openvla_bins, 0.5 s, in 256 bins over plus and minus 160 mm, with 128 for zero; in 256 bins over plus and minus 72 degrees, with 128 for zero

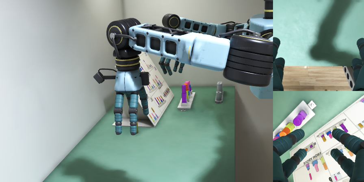R 165 -93 1646, 6 96 28, -82 20 -53, 40, tips 18 -29 131, 19 28 131, -19 28 131, -19 -28 131. L -9 72 926, 8 95 28, 25 -30 92, 112, tips 19 66 131, 19 -66 131, -19 -66 131, -19 66 131. Base. Camera 582, -8 -95 -29

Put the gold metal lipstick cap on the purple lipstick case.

87 155 38 126 91 116 92 128 128 128 128 128 128 128 128 128 128 128 128 128 128 128 128 128 128 255 128 128 128 128 128 128 128 128 128 128 128 128 128 128 128
